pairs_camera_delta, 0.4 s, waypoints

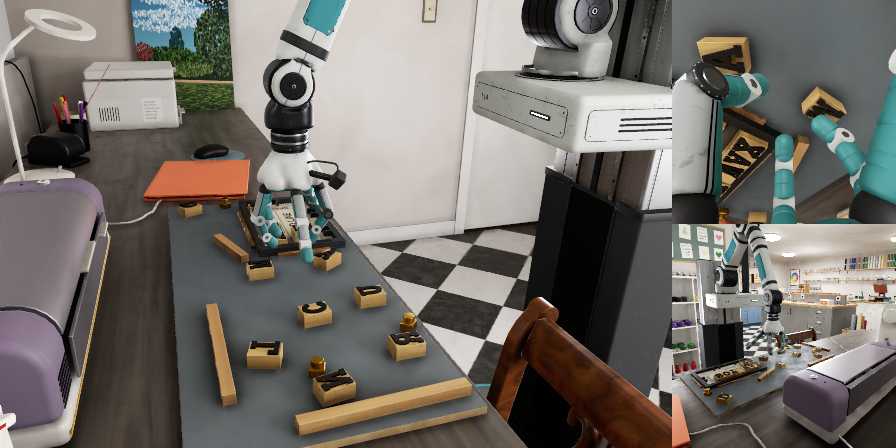R -76 18 906, -2 93 38, -100 -3 2, 51, tips 0 -33 147, 111 -36 131, 20 28 147, -19 27 146, -113 -37 129. Base. Camera 436, 1 -93 -37

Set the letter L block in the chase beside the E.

position x=-5 y=+42 z=-95 rotation rx=-0.6 ry=+6.6 rz=+2.6 grip=-1 index index_x=+1 index_y=+0 index_z=-1 middle middle_x=+0 middle_y=+0 middle_z=+0 ring ring_x=+0 ring_y=+0 ring_z=+0 little little_x=+1 little_y=+0 little_z=+1 | base forward=+0 left=+0 turn_left=+0.0
